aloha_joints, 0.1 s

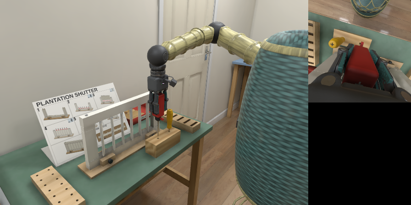R joints 107 42 77 127 100 83 -85, 555 -77 235, -1 -2 -100, 20 98 -2, 42. Torso joints 628. Base. Camera 113 673 623, 48 -78 -39, -85 -53 0
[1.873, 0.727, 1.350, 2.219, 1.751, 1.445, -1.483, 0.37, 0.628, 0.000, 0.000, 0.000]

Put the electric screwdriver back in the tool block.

[1.860, 0.724, 1.336, 2.223, 1.726, 1.429, -1.476, 0.28, 0.628, 0.000, 0.000, 0.000]
